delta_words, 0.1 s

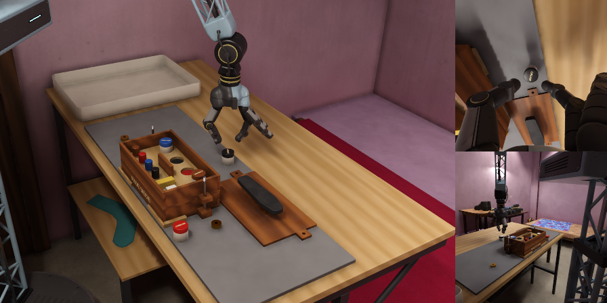R 16 782 1422, -1 100 0, 97 1 23, 42, tips 0 -34 176, 30 122 159, 0 31 178, -30 121 161. Camera 891, 1 51 86, 100 -2 0

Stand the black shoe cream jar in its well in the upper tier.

R down 4 open 3t500497500i500504496m500503500r500505496
